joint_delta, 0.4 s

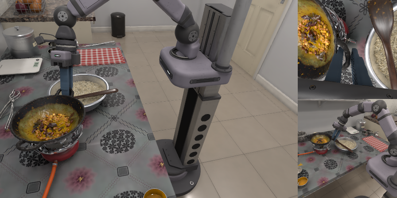R joints -8 39 82 27 52 10, 580 173 148, 12 38 -92, -28 -87 -40, 17. Torso joints 756. Camera 470 797 616, -24 -74 -62, -96 26 7

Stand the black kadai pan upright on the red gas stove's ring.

R489490473437537558504
